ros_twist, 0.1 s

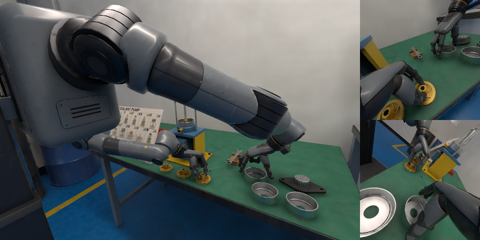R 560 -340 37, -1 0 -100, -3 100 0, 96, tips 17 -11 122, 29 103 124, 6 105 124, -13 41 66. L 444 -151 27, -4 -40 -92, -100 9 0, 6, tips 17 -31 123, 25 -60 124, 6 -45 63, -14 -43 56. Base. Camera -94 -499 456, 74 61 -27, 62 -78 -8

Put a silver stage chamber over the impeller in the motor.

right_twist: {linear: {x: 0.002, y: 0.003, z: -0.030}, angular: {x: 0.00, y: 0.00, z: 0.00}}
right_gripper: {position: 0.096}
right_thumb: {thumb_x: 0.000, thumb_y: 0.000, thumb_z: 0.000}
right_index: {index_x: 0.000, index_y: 0.000, index_z: 0.000}
right_middle: {middle_x: 0.000, middle_y: 0.000, middle_z: 0.000}
right_ring: {ring_x: 0.000, ring_y: 0.000, ring_z: 0.000}
left_twist: {linear: {x: 0.000, y: 0.000, z: 0.000}, angular: {x: 0.00, y: 0.00, z: 0.00}}
left_gripper: {position: 0.000}
left_thumb: {thumb_x: 0.000, thumb_y: 0.000, thumb_z: 0.000}
left_index: {index_x: 0.000, index_y: 0.000, index_z: 0.000}
left_middle: {middle_x: 0.000, middle_y: 0.000, middle_z: 0.000}
left_ring: {ring_x: 0.000, ring_y: 0.000, ring_z: 0.000}
cmd_vel: {linear: {x: 0.000, y: 0.000}, angular: {z: 0.00}}
